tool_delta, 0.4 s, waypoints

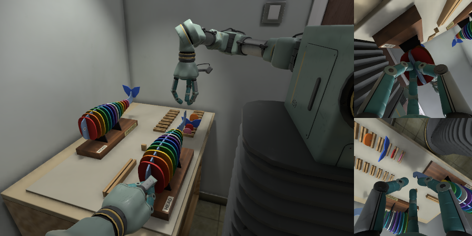R 37 263 709, 0 100 0, -29 0 -96, 23, tips 0 -20 147, 17 10 147, -16 10 146. L -64 357 351, 28 36 89, -95 1 30, 0, tips 0 11 145, 5 -3 145, -5 -2 145. Base. Camera 472, 1 43 90, 100 -1 0

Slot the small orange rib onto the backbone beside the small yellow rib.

R498352578501500500501i500500499m500500500 L500500500500500500525t500478486i473516475m527515475 B500500500
